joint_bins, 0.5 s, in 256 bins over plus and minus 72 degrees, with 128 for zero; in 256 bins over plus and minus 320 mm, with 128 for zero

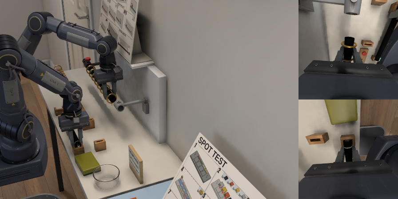R joints -44 2 -42 137 -27 45 -69, 277 -228 33, 0 0 -100, -100 -1 0, 23. L joints -42 49 0 66 -15 79 137, 462 -105 143, 0 0 -100, -100 -1 0, 27. Torso joints 406. Base. Camera 32 -1609 954, 33 82 -47, 92 -38 -2

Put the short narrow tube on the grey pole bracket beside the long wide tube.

124 104 129 110 122 166 123 0 128 128 128 127 128 129 128 41 128 128 128 128
